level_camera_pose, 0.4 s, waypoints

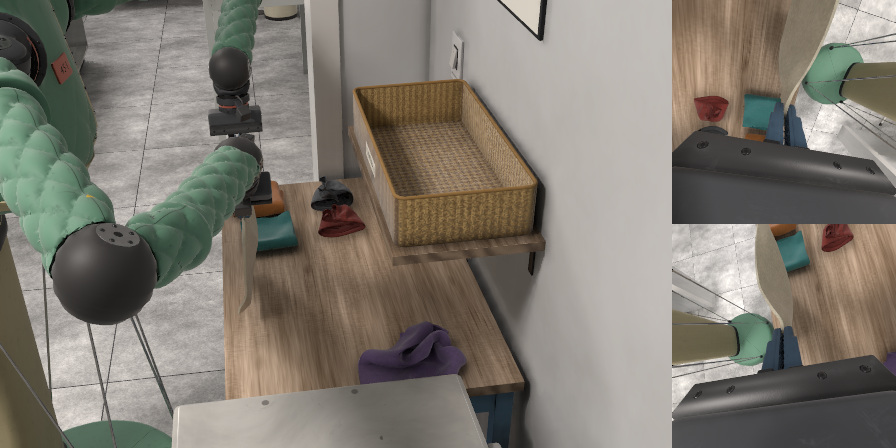R -206 809 1393, -8 81 59, 99 0 13, 3. L -236 816 1613, 2 99 -14, -99 0 -14, 4. Base. Camera 1871, -2 52 86, 100 3 0
R448702598492581559599500513003 L441704653502599486401500486004 B500500500

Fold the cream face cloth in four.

R448702598492581559599500513000 L441704653502599486401500486006
